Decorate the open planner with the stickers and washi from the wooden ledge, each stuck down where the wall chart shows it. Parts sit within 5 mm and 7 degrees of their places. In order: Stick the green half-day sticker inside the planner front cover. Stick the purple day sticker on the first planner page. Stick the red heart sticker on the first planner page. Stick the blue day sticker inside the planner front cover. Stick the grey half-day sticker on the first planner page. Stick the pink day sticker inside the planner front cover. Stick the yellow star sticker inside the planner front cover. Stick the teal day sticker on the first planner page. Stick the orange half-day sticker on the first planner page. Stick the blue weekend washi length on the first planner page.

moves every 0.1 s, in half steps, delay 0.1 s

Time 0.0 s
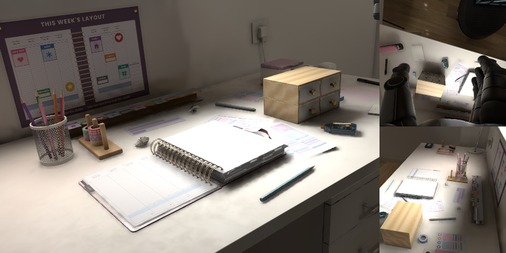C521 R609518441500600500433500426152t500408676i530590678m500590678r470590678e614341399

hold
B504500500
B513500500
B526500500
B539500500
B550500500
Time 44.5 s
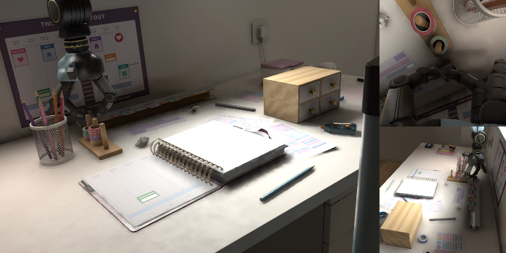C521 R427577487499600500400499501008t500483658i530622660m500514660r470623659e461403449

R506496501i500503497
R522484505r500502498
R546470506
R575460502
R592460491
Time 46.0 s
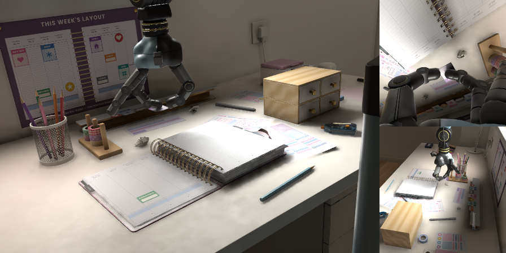C521 R484570462499600500400499498008t500483658i530625657m500514660r470623659e483386458

R550534418t500499500e489540505
R536534427499498498500e482546502
R520528442
R509520459
R503510482
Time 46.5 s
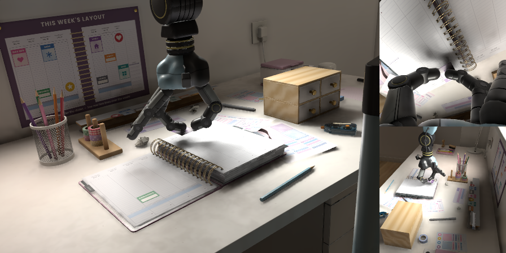C521 R494578444500600500400500497009t500482658i530625657m500514660r470623659e480395459

R501502494
hold
Rt500501500
hold
hold
hold
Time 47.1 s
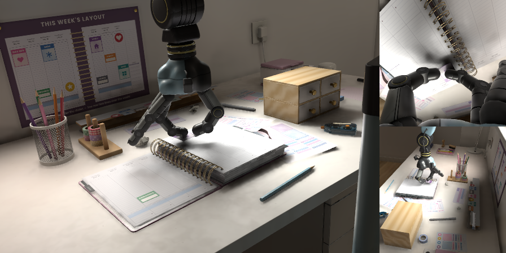C521 R494579442500600500400500497008t500483658i530625657m500514660r470623659e479396459

hold
R513496482
R525492465
R530496457500498500500
R525504465
R516508480
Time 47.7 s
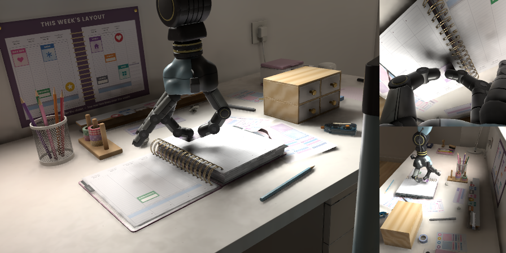C521 R499578436500600500400500496008t500483658i530625657m500514660r470623659e479398459

hold
hold
hold
hold
R496500505
R492500510
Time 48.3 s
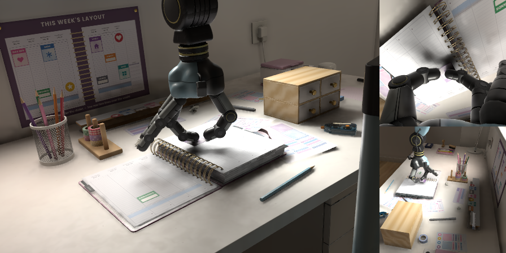C521 R500579434500600500400500496008t500483658i530625657m500514660r470623659e479398459

R484500520
R479502527
R479504530
R481508526
R486510519
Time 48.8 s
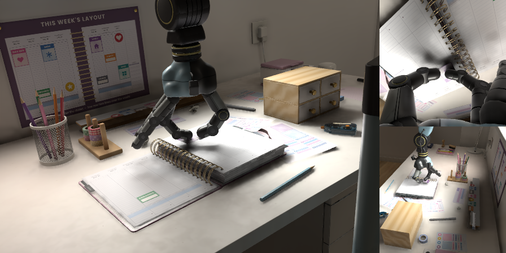C521 R496579440500600500400500496008t500483658i530625657m500514660r470623659e479397459

R492510510
R498508504
R499506503
hold
hold
